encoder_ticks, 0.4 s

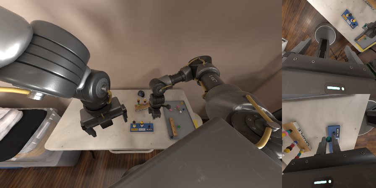R joints 81 45 -111 120 -69 -19 91, 396 -292 141, 0 0 -100, -95 30 0, 18. L joints 144 -6 -114 126 -35 27 -136, 317 -10 430, 0 0 -100, 0 -100 0, 110. Torso joints 824. Base. Camera 120 -38 780, 60 -32 -73, -47 -88 0
2969,2555,782,3412,1266,1829,3080,18,3683,1975,751,3480,1654,2360,506,110,824,0,0,2048

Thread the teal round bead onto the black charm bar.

2958,2495,789,3435,1245,1814,3166,0,3683,1975,751,3480,1654,2360,507,110,824,0,0,2048
